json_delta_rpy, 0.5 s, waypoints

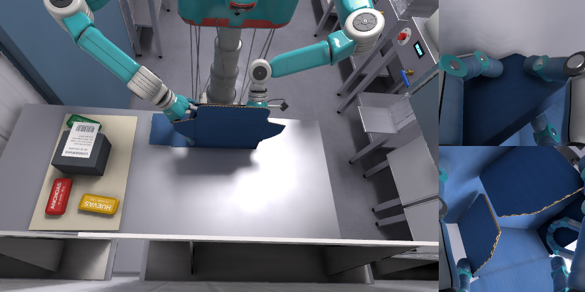R 471 -159 957, 5 59 -80, 9 80 59, 126, tips 0 -72 124, 75 0 122, 0 73 123, -75 0 122. L 517 43 932, 62 1 -78, 60 63 49, 21, tips 0 24 120, 20 0 119, 0 -10 117, -6 0 118. Base. Camera 905 -158 1649, -44 10 -89, 6 99 8

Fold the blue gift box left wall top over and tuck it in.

{"right": {"position": {"x": 1.0, "y": -1.1, "z": -6.4}, "rotation": {"roll": 0.6, "pitch": 0.3, "yaw": 0.0}, "thumb": {"thumb_x": 0.0, "thumb_y": -6.2, "thumb_z": -2.6}, "index": {"index_x": -2.4, "index_y": 1.0, "index_z": 1.1}, "middle": {"middle_x": 0.0, "middle_y": 0.1, "middle_z": -0.1}, "ring": {"ring_x": 3.6, "ring_y": 0.0, "ring_z": 1.6}}, "left": {"position": {"x": 2.0, "y": 0.1, "z": -11.1}, "rotation": {"roll": 0.0, "pitch": -1.4, "yaw": 1.2}, "grip": 0.04, "thumb": {"thumb_x": 0.0, "thumb_y": -3.6, "thumb_z": 0.1}, "index": {"index_x": -3.6, "index_y": 0.0, "index_z": 0.1}, "middle": {"middle_x": 0.0, "middle_y": 3.0, "middle_z": 0.4}, "ring": {"ring_x": 9.7, "ring_y": 0.0, "ring_z": -1.9}}}
